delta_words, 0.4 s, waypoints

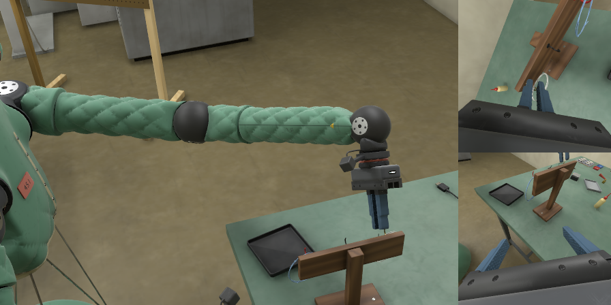R -10 929 689, 50 58 65, 87 -32 -38, 110. L 254 887 913, 4 78 -62, -46 57 69, 10. Camera 1074, -5 59 80, 100 8 0

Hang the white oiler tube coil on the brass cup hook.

R right 0 tipaway 0 L up 11 tipaway 0 open 12
